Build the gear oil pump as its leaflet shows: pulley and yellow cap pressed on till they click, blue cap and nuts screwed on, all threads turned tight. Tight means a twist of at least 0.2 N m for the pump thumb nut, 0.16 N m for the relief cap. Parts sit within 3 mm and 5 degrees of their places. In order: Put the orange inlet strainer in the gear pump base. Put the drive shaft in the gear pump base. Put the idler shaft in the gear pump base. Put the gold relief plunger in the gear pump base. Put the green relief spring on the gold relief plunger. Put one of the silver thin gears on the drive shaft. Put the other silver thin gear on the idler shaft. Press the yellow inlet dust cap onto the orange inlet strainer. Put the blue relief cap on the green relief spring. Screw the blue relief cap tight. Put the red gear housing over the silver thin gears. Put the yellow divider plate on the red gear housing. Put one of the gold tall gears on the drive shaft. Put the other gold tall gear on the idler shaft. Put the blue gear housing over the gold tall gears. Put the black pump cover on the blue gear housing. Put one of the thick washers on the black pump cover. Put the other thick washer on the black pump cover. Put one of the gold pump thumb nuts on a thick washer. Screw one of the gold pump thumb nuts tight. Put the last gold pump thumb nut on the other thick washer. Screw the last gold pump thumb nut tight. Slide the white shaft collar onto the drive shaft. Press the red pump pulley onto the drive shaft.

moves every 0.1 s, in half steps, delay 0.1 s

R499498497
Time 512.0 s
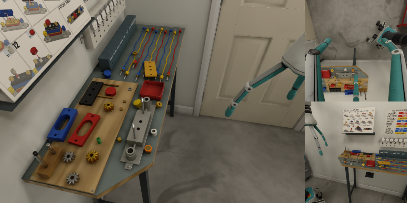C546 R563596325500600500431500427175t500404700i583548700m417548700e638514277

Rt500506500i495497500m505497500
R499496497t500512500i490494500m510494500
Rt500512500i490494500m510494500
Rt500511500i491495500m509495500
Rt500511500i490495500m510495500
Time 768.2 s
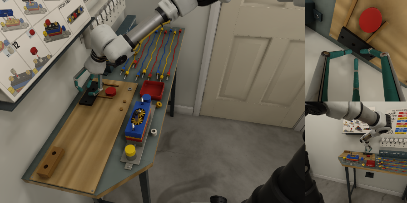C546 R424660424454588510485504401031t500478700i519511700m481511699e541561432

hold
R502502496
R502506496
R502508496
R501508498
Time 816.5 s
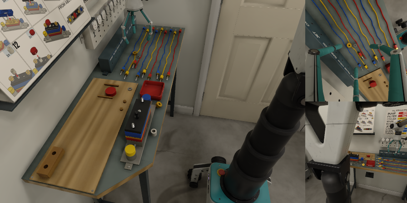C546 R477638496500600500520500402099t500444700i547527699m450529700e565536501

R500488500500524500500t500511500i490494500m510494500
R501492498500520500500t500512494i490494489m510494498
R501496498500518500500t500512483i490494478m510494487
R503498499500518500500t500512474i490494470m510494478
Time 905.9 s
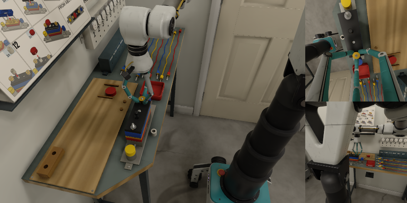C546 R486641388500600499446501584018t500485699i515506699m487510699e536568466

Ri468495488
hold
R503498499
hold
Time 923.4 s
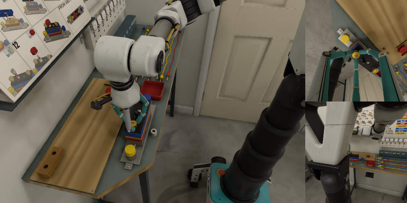C546 R480640359503599513496487599019t500483698i514508699m487508699e524576428

hold
hold
R502500496500496500500t500512497i488490495m512488494
R503500495501492498500t500505499i495496498m505494498
R503500495501478498500t500499500i501500500m499500500
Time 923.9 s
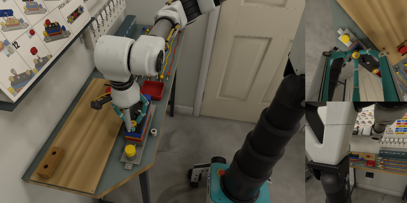C546 R480640359503599513495487599019t500483698i514508699m487508699e524576428

R503498495500462496500t500499500i501500500m499500500
R502496496499426490500t500498500i502500500m498500500
R502492496497392485500t500498500i502499500m498501500
R501492498496366482500t500495500i504501500m496502500e483456511
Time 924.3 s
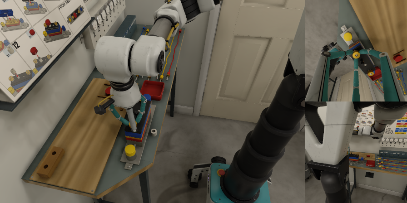C546 R480640359503599514459489590025t500481698i517509700m485509700e523573429

R501490498494358481500t500495501i505503500m494504500e483454511
R501492498495356479500e485456510
R501494498495356479500t500498501e487462507
R501496498495356479500
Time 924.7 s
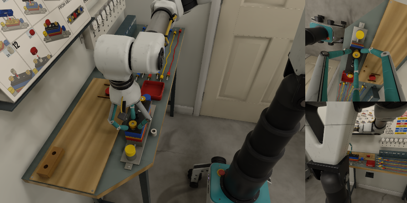C546 R480639359503599514404499529036t500476699i522512700m479512700e520566430

R501498498495356479500t500499500m499500500
R504498497495356479500
R502496496494356481500e492468502
R502496496494354481500
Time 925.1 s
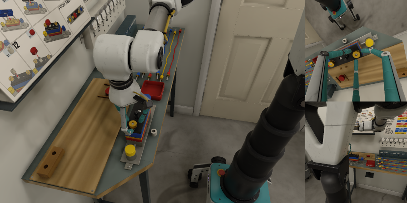C546 R480639359503599514416510447038t500475699i522512700m478512700e519561431

R501496498494354481500
R501498498495356479500
R501498498495356479500
R501498498497356480500e496476500
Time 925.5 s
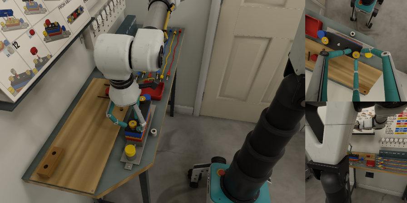C546 R480638359503599513486514402038t500475699i522512700m478512700e518556431

R504498497496356482500
R502498496494356481500
R502496496494356481500e496478500
R501498498495356479500
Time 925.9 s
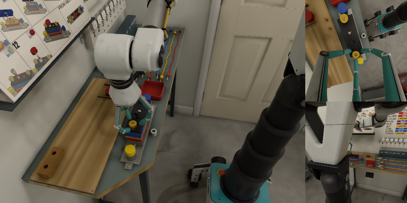C546 R480638359503599513558509419038t500475699i522512700m478512700e517553431

R501498498496354482500
R501498498496354482500
R504502497495354479500e498484499
R504502497495356479500
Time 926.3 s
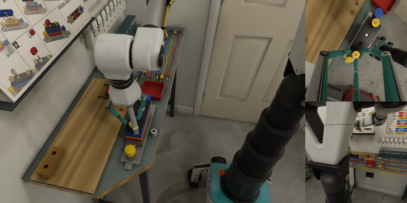C546 R480638359503599514600499491038t500475699i522512700m478512700e517550431

R502504496495356479500
R501504498494356481500
R501504498496364482500e497486496
R501502498496404486500
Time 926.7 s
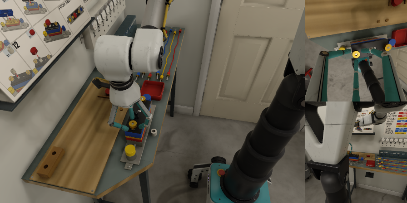C546 R480640359503599513564488576038t500475699i522512700m478512700e516548430

R501500498498448495500
hold
R501498498500496500500
hold
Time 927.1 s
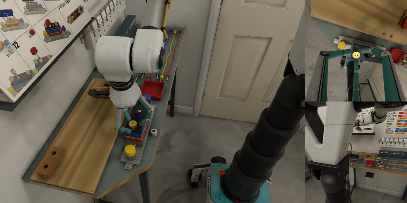C546 R480640359503599513545487588038t500475699i522512700m478512700e516547430

hold
R502498496500504500500t500502500i497499500m503498500
R502498496501510503500t500508500i492496500m508496500
R503498499501524503500t500511500i490494500m510494500
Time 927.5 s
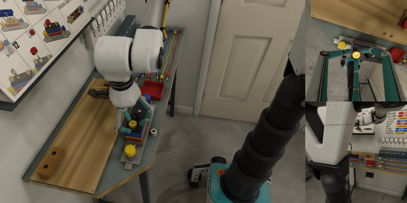C546 R480640359503599513547487587031t500478699i519511700m481511700e516547430

R503498499502542505500t500502500i496498499m504498499
R501498498502568508500t500506498i491495497m509495497
R501500498504590514500t500509496i486493494m512493494
R502498496505612516500
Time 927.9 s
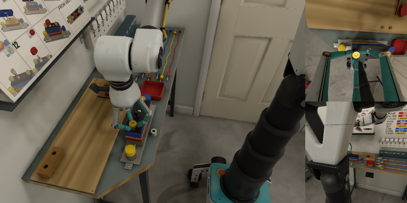C546 R480640359503599513574489566021t500483699i515508699m487509699e516548430

R502498496505624516500m511492495e502510501
R502498496504632518500
R500498496506634519500t500508498m509492497
R502498496506636519500m509491497
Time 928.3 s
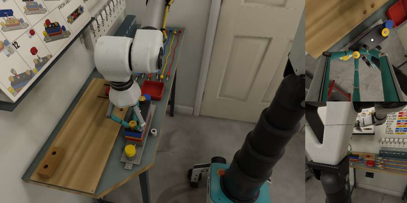C546 R480640359503599513600496507020t500483698i515507699m488509698e517550431

R501498498506636519500
R501498498506636519500e503514499
R501498498506634519500
R501498498506634519500i488496496
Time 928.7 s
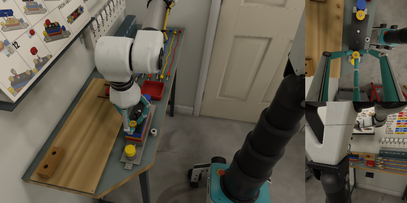C546 R480640359503599513568508427020t500483699i515507699m487509698e517553431

R501498498504636518500t500510496i486495495m511490495
R501498498504636518500t500509497i488496496m509491496e503516499
R501498498506636519500
R503498499507634517500m509490496
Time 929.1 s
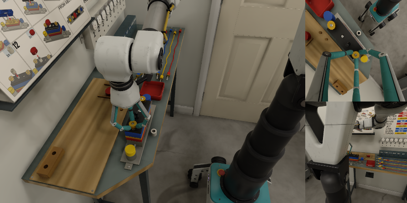C546 R480640359503599513493513401020t500483699i514507698m487509698e518556431

R503498499507634517500t500510497i487494496m511489495
R503498499504634518500t500509498i489495497m510490496
R503498499506636519500t500509497m511490495
R503498499506636519500t500511497i487493496m513489495e506524497
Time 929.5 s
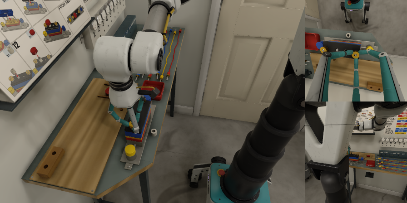C546 R480640359503599513431512429020t500483699i513508698m486508699e519560431

R503498499506636519500t500512496i485491495m516487493
R504498497506636519500t500513496
R504498497506634519500m516486492
R504500497506634519500e509530491
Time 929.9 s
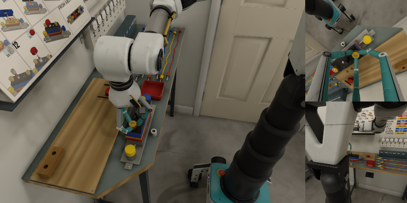C546 R479640359503599513401502511019t500483698i513508698m487508699e521566431

R504498497506634519500
R504500497504636518500e504512497
R504498497504636518500e501504498
R504498497504636518500
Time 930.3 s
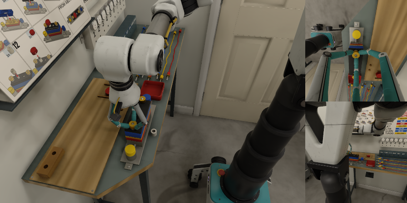C546 R479640359503599513439492579019t500484698i513508698m486508699e522569430

R505498496507628517500t500507498i490493497m511489495
R505500496505590512500e506518489
R503500495503548506500t500508498i488492496
Rt500509497i486491494m513487493
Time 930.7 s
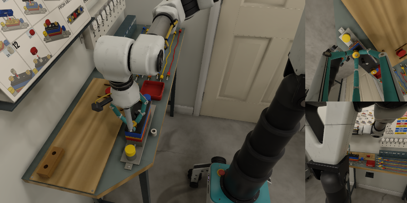C546 R480640359503599513494487599020t500484698i514508699m487509699e523572429

Rt500511496i484490493m515486492
Ri483490493m516485492
Rt500508498i487492495m512489494
R502498496501496498500t500503500i496497499m504496499
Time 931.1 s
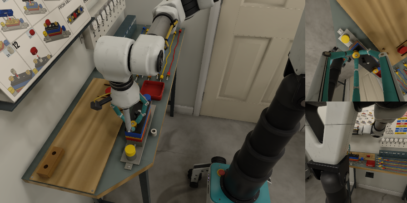C546 R480640359503599513495487599019t500484697i514508699m487509699e523572429

R502498496501490498500t500499500i501500500m499500500
R502498496499478497500t500499500i501500500m499501500
R504498497498460495500t500498500i502501500m498501500
R504494497499426490500t500497500
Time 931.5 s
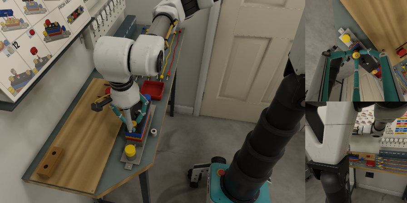C546 R480640359503599513484487598024t500482698i516510699m485510700e522571429

R501492498497392485500t500494501i505502500m494503500
R499490497496368482500t500494501i505502500e486460508
R501492498494358481500t500496501m495502500e486460508
R501492498494356481500e488460509
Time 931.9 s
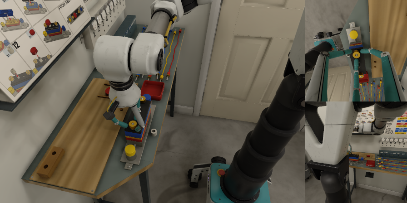C546 R480639359503599514424493565036t500476699i522512699m479513700e520566430

R504496497494354481500e490466506
R502498496495354479500
R501498498495354479500t500499501
R501498498495356479500
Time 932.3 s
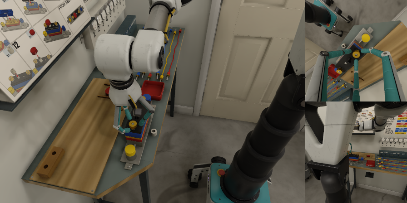C546 R480639359503599513401505485037t500475699i522512699m479513700e519560431

R501496498494356481500e493472501
R502498496494356481500
R502498496494356481500
R502498496497354480500
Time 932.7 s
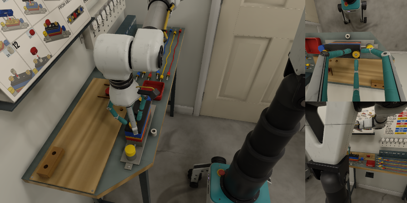C546 R480639359503599513448513416038t500474700i522512699m479513700e518556431

R503498499497354480500e495478497
R501498498494354481500
R501498498494356481500
R501500498495356479500e496480498
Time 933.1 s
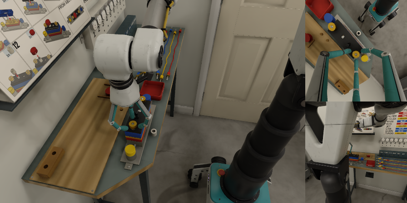C546 R480639359503599513531511406038t500474700i522512699m479513700e517553431

R501498498497356480500
R502496496497354480500
R504498497494354481500
R502500496494354481500e496482498
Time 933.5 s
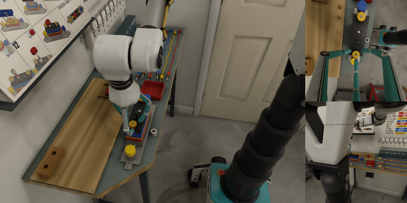C546 R480639359503599514593502462038t500474700i522512699m478513700e516549430

R501502498494356481500
R501502498495356479500
R502504496495356479500
R501504498494356481500
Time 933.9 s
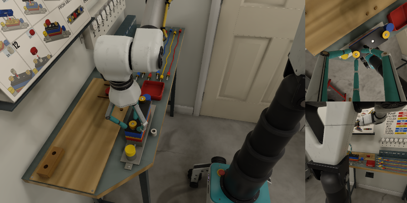C546 R480639359504599514589491545038t500474700i522512699m478513700e516547430

R501504498496362482500e499490497
R503502499498402487500
R501500498498448495500
R502500496
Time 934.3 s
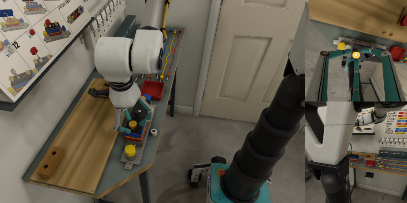C546 R480640359503599514544486589038t500474700i522512699m478513700e516546430

hold
hold
R502498496500504500500t500504500i497499500m502498500
R502498496500510500500t500510500i493496500m507495500
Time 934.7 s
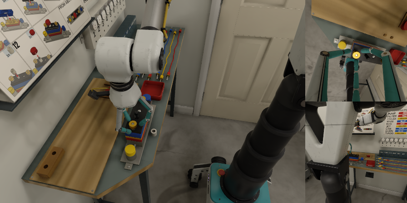C546 R480640359503599513543487589037t500475700i522512699m479513700e516546430

R501498498501524503500t500504500i498499500m502499500
R503498499502542505500t500506498i493496498m508496498
R503498499504568509500t500511496i486492495m514492495
R503498499504590514500t500517494i479488492m520488492
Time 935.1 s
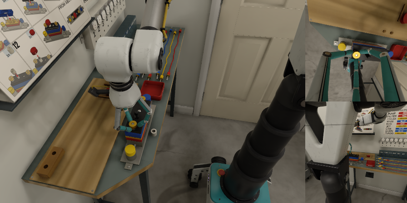C546 R480640359503599513557487581023t500482699i516509699m485509699e516546430

R501498498503612515500t500511497i486493496m511493496e500506500
R501498498505624516500i486494496
R503498499505632516500m510492497
R503498499504634518500
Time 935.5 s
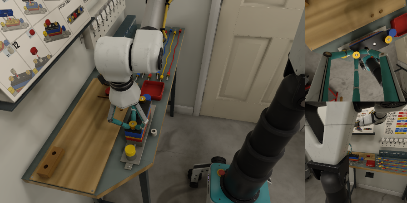C546 R480640359504599513598494520020t500484699i516508699m487509698e516548430

R503498499506636519500
R503498499506636519500e502512501
R502498496506636519500
R502500496506636519500
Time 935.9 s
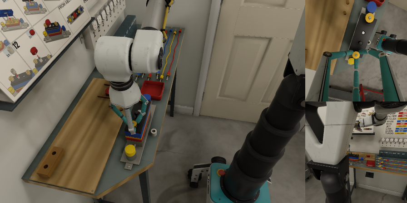C546 R480640359503599513582505443020t500483699i515508699m486508699e517551431

R504500497506636519500
R503500499504636518500e503518499
R501500498506636519500i486495496m512491496
R501500498506636519500t500513496i484494495m514490495
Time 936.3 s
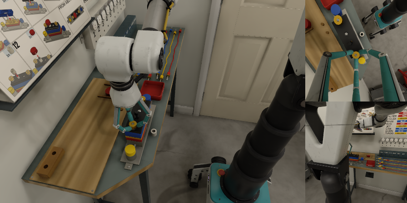C546 R480640359503599513516512402020t500484699i515507699m486508699e517554432

R502500496506636519500t500511496i486496495m512491495
R501500498506636519500t500512496i484494495m514490494e505522498
R501500498504636518500t500514495i483494494m516489493
R501500498504636518500t500512496i486494495m515490494
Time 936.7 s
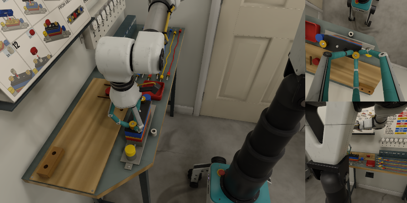C546 R480640359503599513439512421019t500484699i514508698m485508699e518558431

R501500498506636519500t500510497i488496497m513491495e505522496
R503498499507636517500t500512496i486495496m516490494
R501498498507636517500i485494495m517489493
R503500499506636519500t500514495i483493494m519488492
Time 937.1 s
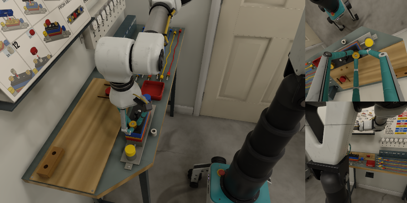C546 R480640359503599513401505490019t500484699i514508698m485508699e519562431

R503500499506634519500m519487492e507528495
R503498499506634519500t500513496
R503500499506636519500
R503500499506636519500
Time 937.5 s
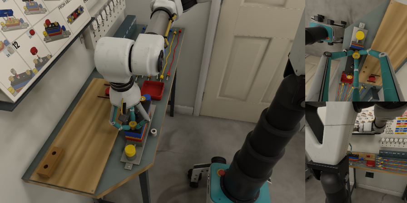C546 R480640359503599513423494564019t500485698i514508698m485509699e521567430

R503500499506636519500e512532491
R503498499505628516500
R503500499503592511500
hold
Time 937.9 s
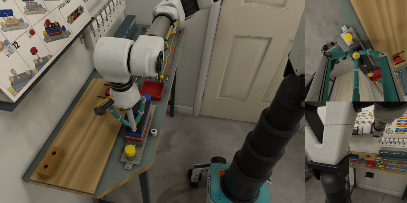C546 R479640359503599513487487598019t500485698i514508698m486509699e523573429

hold
R504498500502502501500
hold
hold
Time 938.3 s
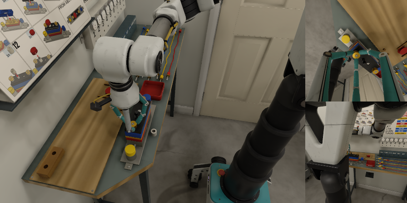C546 R479640359503599513494487599019t500485698i514508698m486509699e523574429

R503498499500500500500t500512497i481493494m519486491
hold
hold
hold
R504498497501496498500t500510497i484494495m517488493
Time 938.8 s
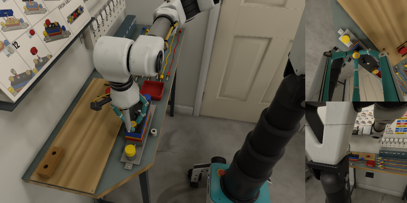C546 R479640359503599513495487599019t500485698i514508699m486509699e523574429

R505500498501490498500t500504499i493498498m507495497
R505498498502478496500t500499500i501500500m499500500
R504498500500460496500i501500500m499501500
R503496499499424490500t500498500i501500500m498501500
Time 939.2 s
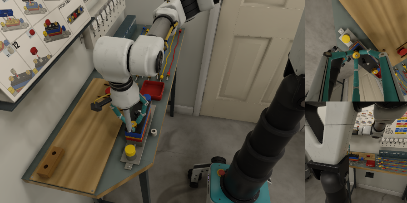C546 R480640359503599513488487598022t500483699i516509699m485509699e523573429

R503494499497390485500t500499500i501501500
R501492498496366482500t500496500i504502500m496503500e485458507
R502490496494358481500t500494500i505503500m495503500e485456507
R502492496494356481500e485458506
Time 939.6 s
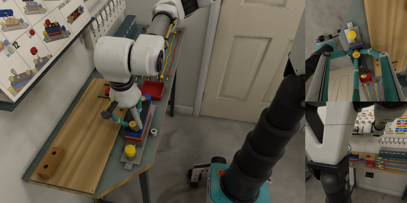C546 R480640359503599514431492572029t500480699i518511699m482511699e521567430

R502494496495356479500t500497501i503501500e489464503
R501496498495356479500
R502498496495356479500m499500500
R502498496494356481500t500499500
